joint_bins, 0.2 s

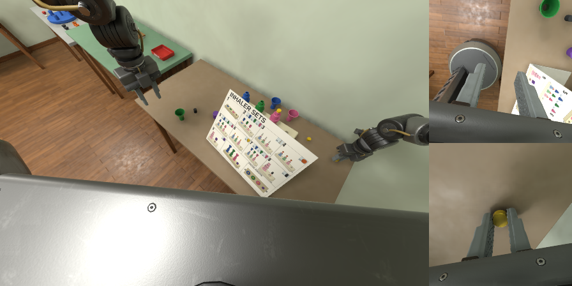R joints 81 62 -125 74 -47 7 -74, 443 -592 861, 0 0 -100, -1 -100 0, 19. L joints 123 36 -117 118 -72 20 34, 470 261 1171, 0 0 -100, 71 -71 0, 40. Torso joints 862. Camera 115 6 1539, 47 4 -88, 9 -100 0

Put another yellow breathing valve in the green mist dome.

131 129 128 131 125 127 129 31 128 128 128 128 128 128 128 93 128
